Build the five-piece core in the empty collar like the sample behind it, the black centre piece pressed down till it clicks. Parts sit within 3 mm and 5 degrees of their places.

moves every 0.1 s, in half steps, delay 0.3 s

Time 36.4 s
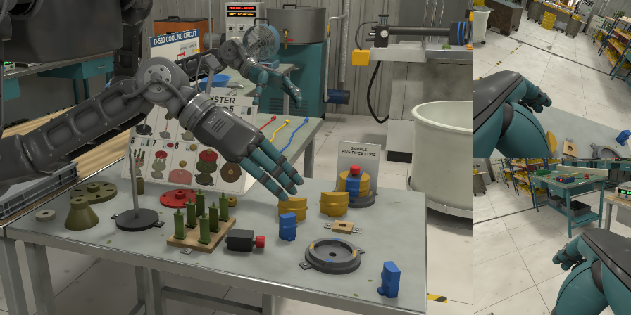C520 R515568424559576525545495411096t515488623i521606624m504606625r487607622e391570430 L528574565505561421400501494096t515512623i521394624m504394625r487393622e415569619

hold
B500500502
B500500509
B500500519
B500500529
B500500537
B500500546
B500500554
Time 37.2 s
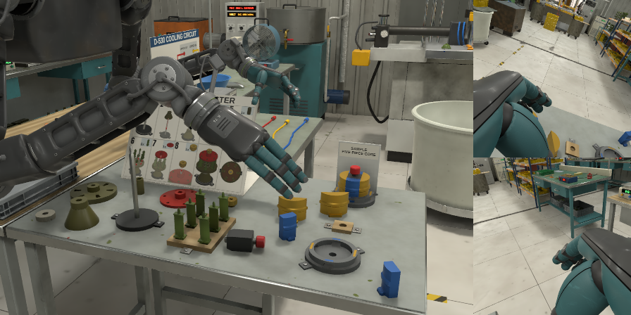C520 R519568428558576527548495412096t515488623i521606624m504606625r487607622e396570430 L527574570508561421400501491096t515512623i521394624m504394625r487393622e410569620

B500500561
B500500568
B500500573
B500500578
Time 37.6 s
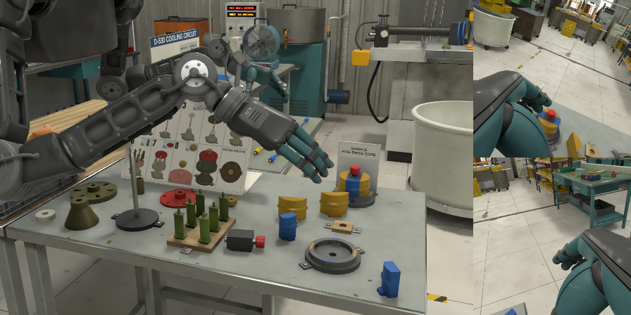C520 R532568445554576535560495420096t515488623i521606624m504606625r487607622e410570430 L520574587519561423403501477096t515512623i521394624m504394625r487393622e397569620

B500500581
B500500584
B500500585
B500500585
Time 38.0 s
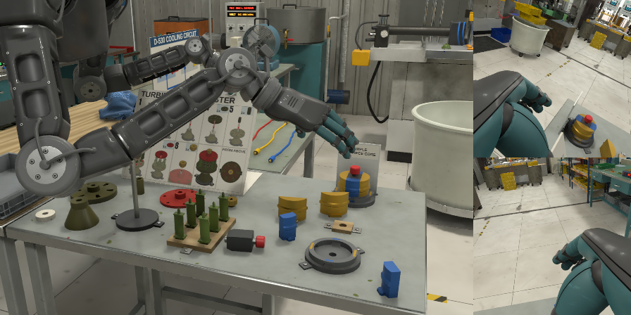C520 R548568480544577547577495437096t515488623i521606624m504606625r487607622e432570435 L502574614537561430411501454096t515512623i521394624m504394625r487393622e377569617

B500500584
B500500583
B500500580
B500500575
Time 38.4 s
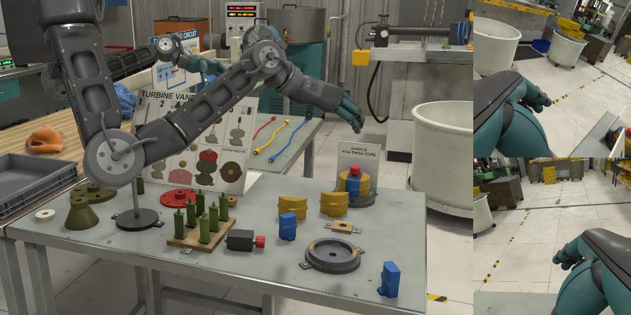C520 R555568513533577555589495455096t515488623i521606624m504606625r487607622e454570445 L482574634551561440423501436096t515512623i521394624m504394625r487393622e356569608

B500500570
B500500564
B500500557
B500500549
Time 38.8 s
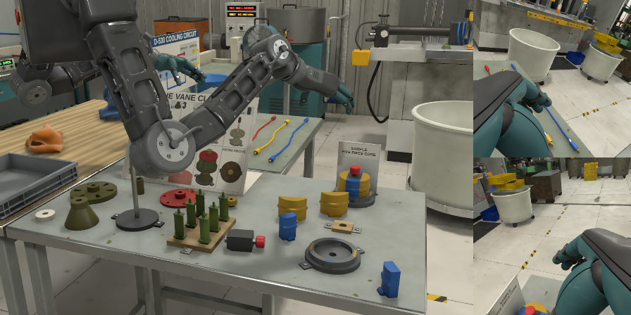C520 R555568548519577561597495476096t515488623i521606624m504606625r487607622e471570459 L456574650563561453440501420096t515512623i521394624m504394625r487393622e340569597

B500500541
B500500532
B500500523
B500500513
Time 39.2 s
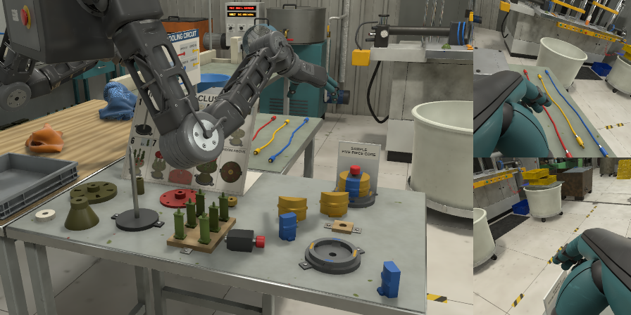C520 R550568572509577564600495492096t515488623i521606624m504606625r487607622e481570470 L436574657570561464453501412096t515512623i521394624m504394625r487393622e330569587

hold
hold
hold
hold
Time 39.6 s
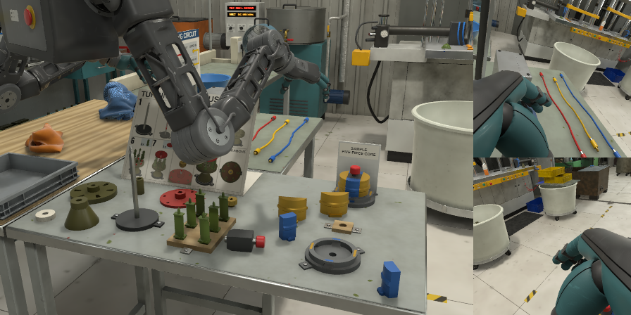C520 R547568581506576564600495498096t515488623i521606624m504606625r487607622e483570474 L428574659572561468459501409096t515512623i521394624m504394625r487393622e328569584

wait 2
Ri501500500m501500500r500484501
Ri502500500r500456492
Ri502500500m502500500r502439465
Rr503454448
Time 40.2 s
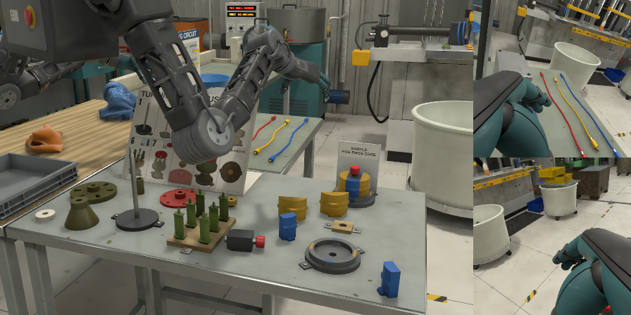C520 R547568580506576564600495498096t515488623i521606624m504606625r487606622e483570474 L429574658572561468458501409096t515512623i521394624m504394625r487393622e328569584

hold
Rr501497481
Rr500499494
Rt500503501i500496501m500496500r500501496
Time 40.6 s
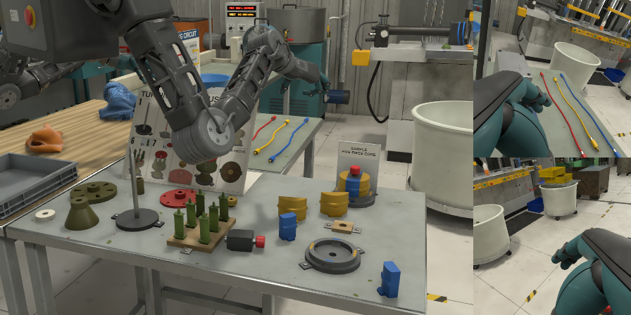C520 R547568580506576564600495498096t515488623i523606624m506606625r490540579e483570474 L429574658572561468458501409096t515512623i521394624m504394625r487393622e328569584

R500502498498498498500t500512501i500485501m500488500r500501497
R501506494497496494500m500488500
R503514488493492487500t500512500i501489500m500488500
R504522482490488481500t500511500i501489500m500488500
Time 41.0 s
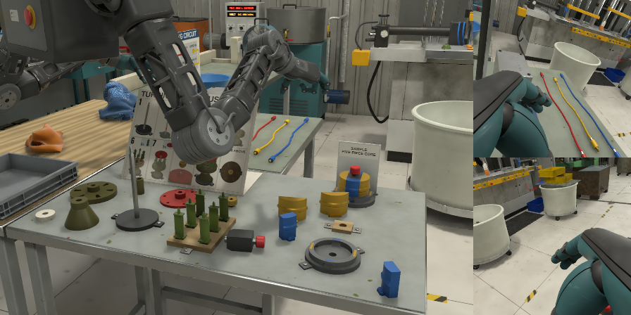C520 R547568580506576564600494498096t515490624i523602625m506604625r490540567e483570474 L429574658572561468458501409096t515512623i521394624m504394625r487393622e328569584

R505528476485486474500t500513500i500490500m500488500
R505534472483484472500t500506500i500496500m500495500
R507536471481480472500t500504500i500498500m500496500
R507536471481480472500t500503500i500497500
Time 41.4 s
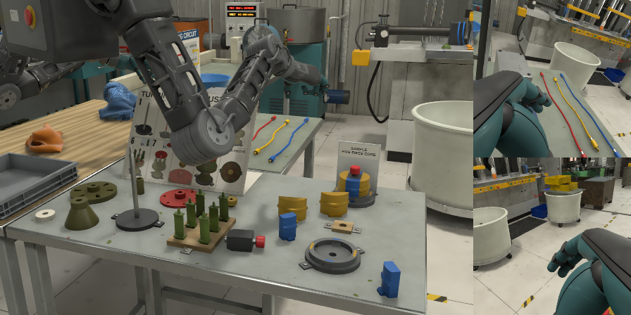C520 R548572577511580559598481507060t515508624i524582626m506585625r490540566e483568467 L429574658572561468458501409096t515512623i521394624m504394625r487393622e328569584

R507534471479480471500t500501500i500499500
R505536470479480471500t500506500i500497500m500497500r500500499
R507536471479480473500t500501500i500501500m500499500r500499500e511470457
R507536471479480473500
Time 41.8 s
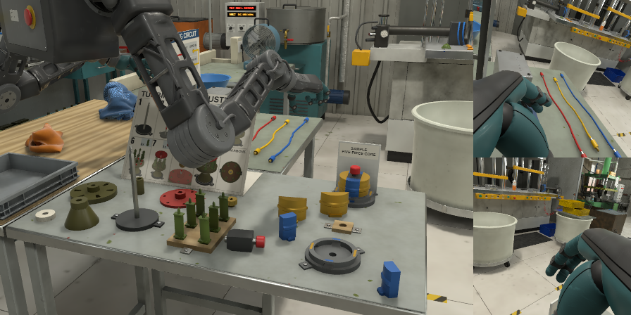C520 R550579571520584551591465521053t515513624i524580626m506581625r490540566e484564456 L429574658572561468458501409096t515512623i521394624m504394625r487393622e328569584

R507536471477480475500t500498500i500501500
R505536472477478475500
R505536472477478475500r500501500
R507536471474480477500
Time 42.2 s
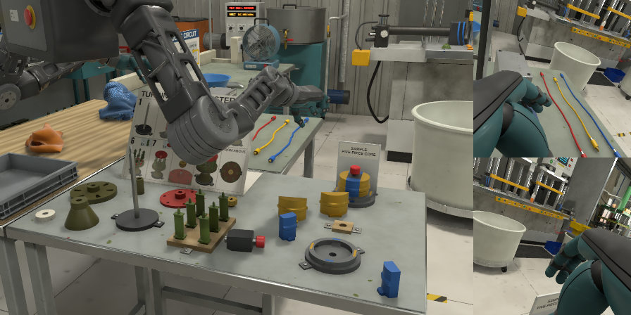C520 R552587565530586542578453540051t515514624i524580626m506580625r490540566e485558448 L429574658572561468458501409096t515512623i521394624m504394625r487393622e328569584

R507536471474480479500
R507536473474480479500
R507536471472480479500
R505536470472480479500
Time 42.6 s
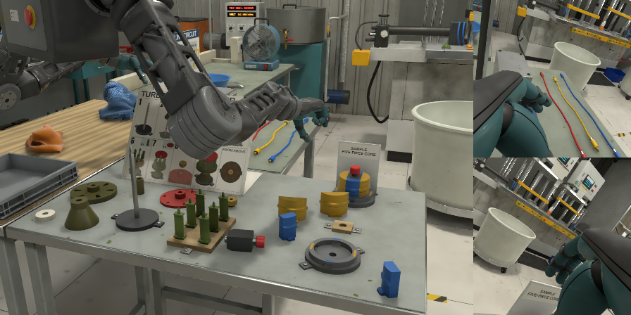C520 R554595558541586531560450562052t515514624i524580626m506580625r490540566e488552443 L429574658572561468458501409096t515512623i521394624m504394625r487393622e328569584

R507536471472480481500
R507538473472480481500
R507536473470480482500
R505536472470480482500
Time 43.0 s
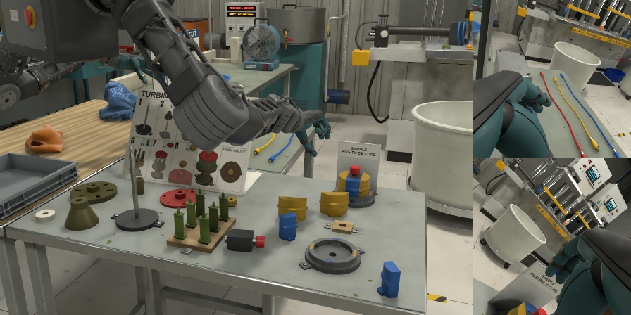C520 R556602552549584522544454577052t515514624i524580626m506580625r490540566e491548440 L429574658572561468458501409096t515512623i521394624m504394625r487393622e328569584

R507536471470480482500
R507538471468482484500
R507538471467482486500
R509536473467482486500
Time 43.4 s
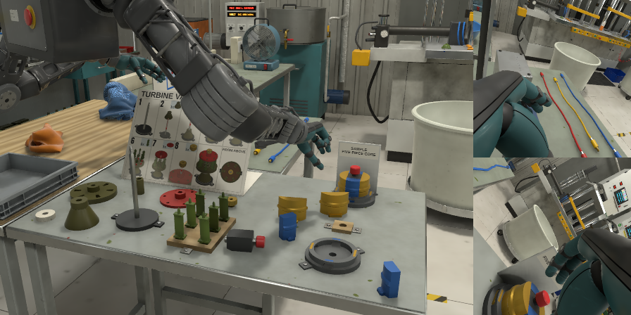C520 R558609546558580512526467591052t515514624i524580626m506580625r490540566e494543439 L429574658572561468458501409096t515512623i521394624m504394625r487393622e328569584

R507534473469484486500
R505530476473486489500
R502524482481490492500
R503514490487494494500
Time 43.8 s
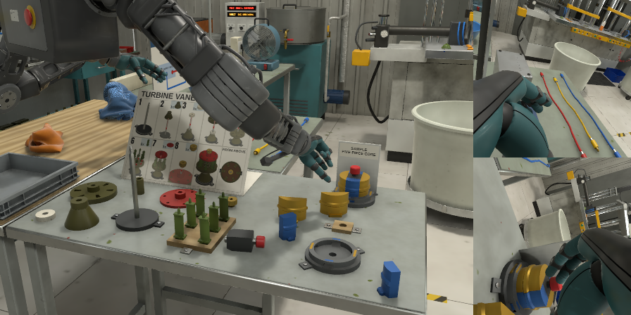C520 R559617539566575502511487599052t515514624i524580626m506580625r490540566e499539440 L429574658572561468458501409096t515512623i521394624m504394625r487393622e328569584

R501508494
hold
hold
hold
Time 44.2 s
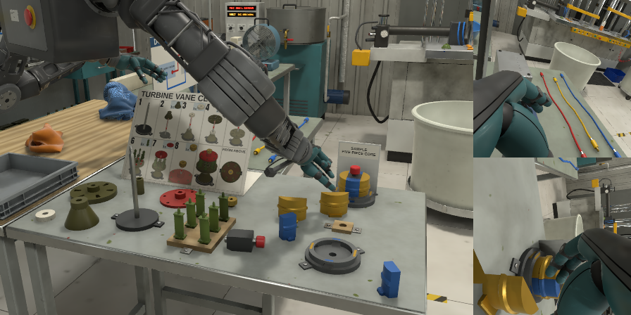C520 R560621536571571497504500600052t515514624i524580626m506580625r490540566e501538441 L429574658572561468458501409096t515512623i521394624m504394625r487393622e328569584

R502508502t500504500i500496500m500496500
R504516500t500505500i500495500m500495500
R508528501498498500500t500505500i500495500m500495500
R512536499t500504500i500494500m500495500
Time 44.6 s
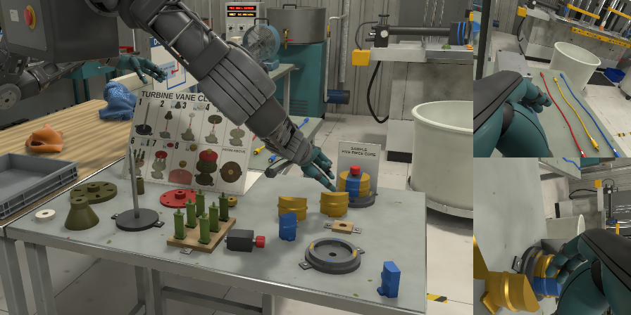C520 R561622536571571497505500600050t515514624i524579626m506579625r490540566e500539441 L429574658572561468458501409096t515512623i521394624m504394625r487393622e328569584

R514536500t500504500i500494500m500495500
R512532499t500504500i500494500m500495500
R510522499t500504500i500494500m500495500
R506512501t500504500i500494500m500495500
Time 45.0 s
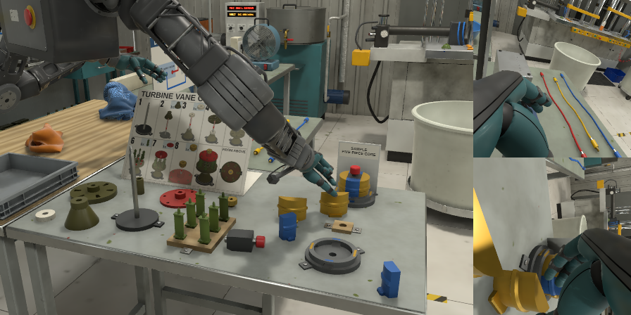C520 R563629536571571497504501600037t515520624i524571626m506572625r490540566e499543444 L429574658572561468458501409096t515512623i521394624m504394625r487393622e328569584

R502504500t500505500i500494500m500495500
Rt500505500i500494500m500495500
Rt500505500i500494500m500495500
Rt500505500i500499500m500495500
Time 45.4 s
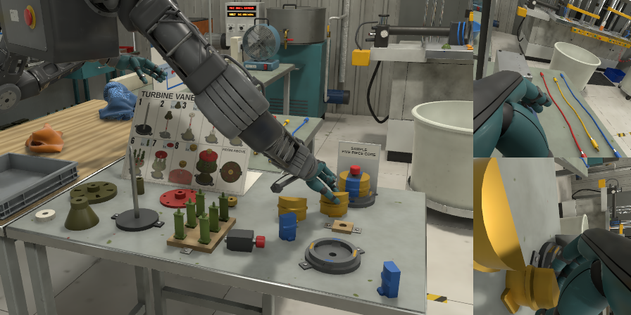C520 R564632536571571497504500600027t515524625i524565626m506567625r490540566e498546445 L429574658572561468458501409096t515512623i521394624m504394625r487393622e328569584

Rt499500500m500494500
Rt500510497i499492498m500496498r500500499
Rt502520494i498487496m500492496r500500497
Rt503528490i497485495m500489494
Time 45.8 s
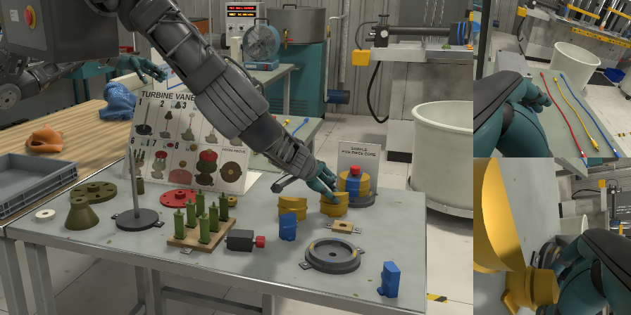C520 R564632536571571497504500600020t515527625i524562626m506562626r490540566e498546445 L429574658572561468458501409096t515512623i521394624m504394625r487393622e328569584

Rr500500497
R500500500t503527490i497484494m499488494r500500497
R500496500r500500497
R500490496500498500500r500500497
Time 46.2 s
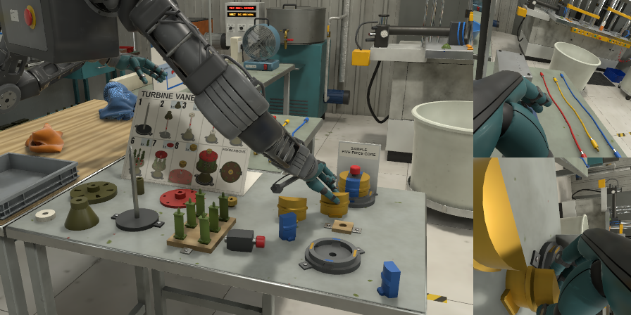C520 R564632536571571497504500600017t515529624i523561626m507561625r490541563e498546445 L429574658572561468458501409096t515512623i521394624m504394625r487393622e328569584

R500482484502490502500
R497476470502482502500r500501497
R496476451502472502500
R495478439502466502500
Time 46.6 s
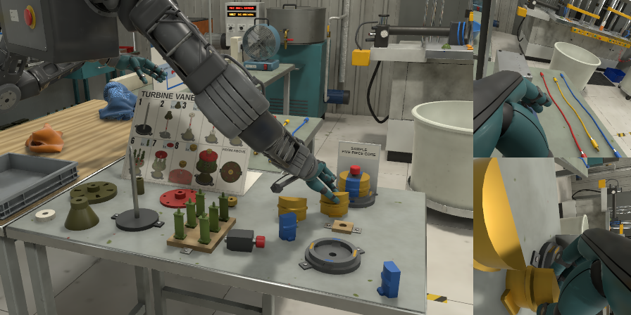C520 R564631535571571498502500600017t515529624i524561626m506561625r490541560e499543444 L428574659572561468458501409096t515512623i521394624m504394625r487393622e328569584

R494484433502462502500r500501498
R494488431502460504500
R494492429502460504500
R496490429504460502500e480490480
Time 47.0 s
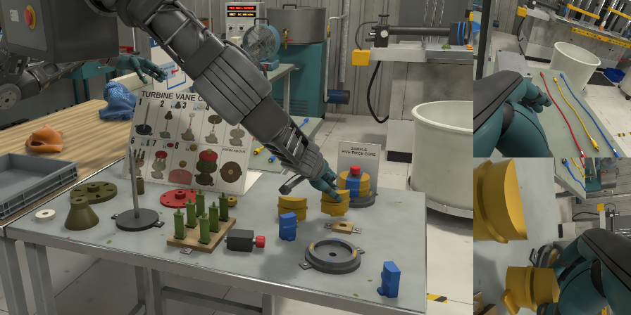C520 R563626525568572513482499598017t515529624i524561626m506561625r490542557e497535434 L429574658572561468458501409096t515512623i521394624m504394625r487393622e328569584

R496490429504460502500e485494486
R494492431504460502500e499492494
R496492433504460502500e508492501
R498492433504460502500e513498508
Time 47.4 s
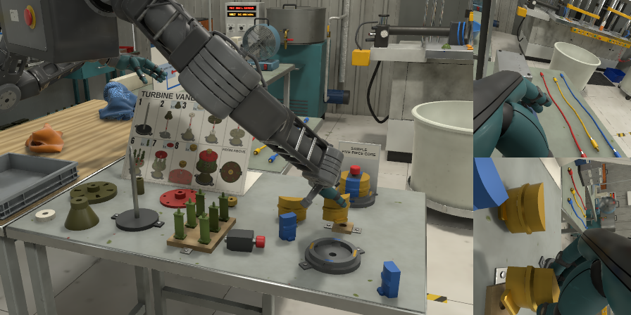C520 R562624511560573534454496589017t515529624i524561626m506561625r490542556e492532430 L429574658572561468458501409096t515512623i521394624m504394625r487393622e328568584

R498494433504460502500
R498496433504460504500
R498496433504460502500
R498498433504460502500
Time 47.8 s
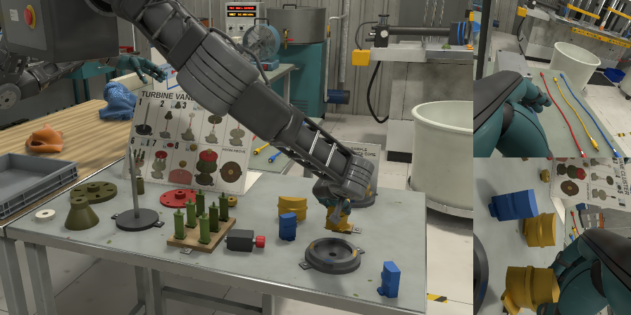C520 R560623496544572553428493569017t515529624i524561626m506561625r490542556e494532431 L429574658572561468458501409096t515512623i521394624m504394625r487393622e328568584

R497500439504464502500
R498502447504468502500
R498502464504476502500
R498500480502484502500
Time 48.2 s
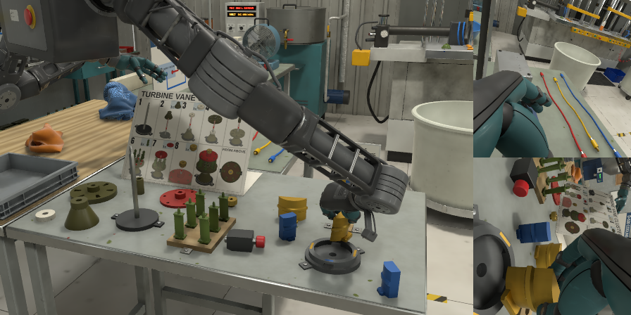C520 R559622482526571565412489547017t515529624i524561626m506561625r490542556e499536437 L429574658572561468458501409096t515512623i521394624m504394625r487393622e328568584

R501500492
hold
hold
hold
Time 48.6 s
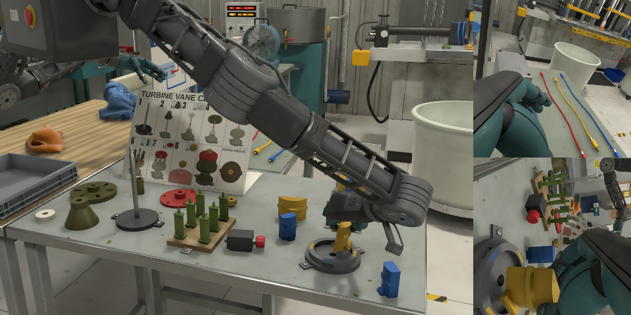C520 R558622477517570569407488535017t515529624i524561626m506561625r490542556e503539444 L429574658572561468458501409096t515512623i521394624m504394625r487393622e328568584

R500502500498498500500
R498506500498496500500
R496516502498496500500
R496522502498496500500
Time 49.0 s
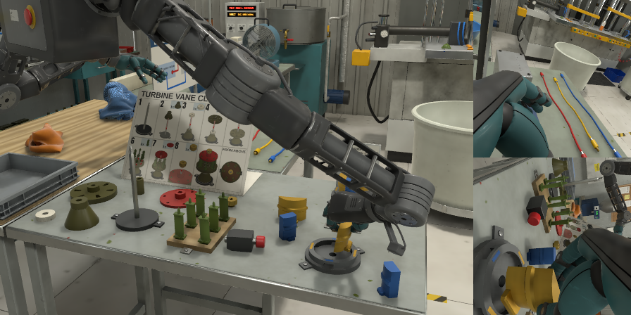C520 R558622477516571569407488534017t515529624i524561626m506561625r490542556e503539444 L429574658572561468458501409096t515512623i521394624m504394625r487393622e328568584

R498522502498496500500
R502518500498498496500
R506512497497500492500
R507508495493500487500t502526491r500501500
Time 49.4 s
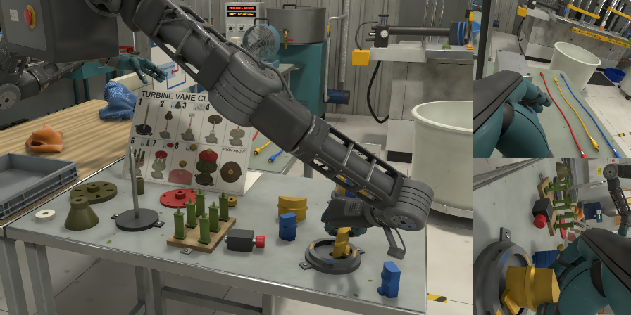C520 R557626477514571569406488532017t515529624i524561626m506561625r490542556e504541448 L429574658572561468458501409096t515512623i521394624m504394625r487393622e328568584

R509504495494500485500
R508500497494500485500
R506500499495500487500
hold
